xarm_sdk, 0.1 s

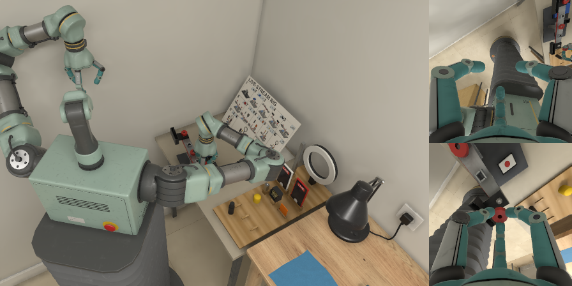R 400 -259 211, 0 1 -100, -52 -85 -1, 22, tips 0 -20 145, 16 9 145, -16 9 145. L 364 170 571, -1 0 -100, 69 -72 -1, 59, tips 0 38 139, 32 -19 139, -32 -19 139. Base. Camera -520 -392 1340, 68 7 -73, 17 -98 6
right.set_servo_cartesian([400.2, -259.4, 210.7, -179.6, 0.0, -31.3])
right.set_gripper_position(131)
right.move_thumb(0.0, -19.9, 145.3)
right.move_index(16.0, 9.1, 144.7)
right.move_middle(-16.1, 9.0, 144.8)
left.set_servo_cartesian([364.1, 170.5, 571.0, -179.6, 0.5, 43.7])
left.set_gripper_position(353)
left.move_thumb(0.0, 37.6, 139.4)
left.move_index(32.2, -19.3, 138.6)
left.move_middle(-32.2, -19.0, 139.4)
base.move(0.0, 0.0, 0.0)

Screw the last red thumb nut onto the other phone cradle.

right.set_servo_cartesian([400.1, -256.8, 194.4, -179.6, 0.1, -30.3])
right.set_gripper_position(43)
right.move_thumb(0.0, 1.2, 134.2)
right.move_index(-5.2, -7.5, 129.7)
right.move_middle(6.1, -6.6, 129.7)
left.set_servo_cartesian([363.9, 170.3, 571.1, -179.7, 0.5, 43.7])
left.set_gripper_position(355)
left.move_thumb(0.0, 37.7, 139.6)
left.move_index(32.5, -19.4, 138.7)
left.move_middle(-32.0, -19.2, 139.5)
base.move(0.1, -0.1, 0.0)
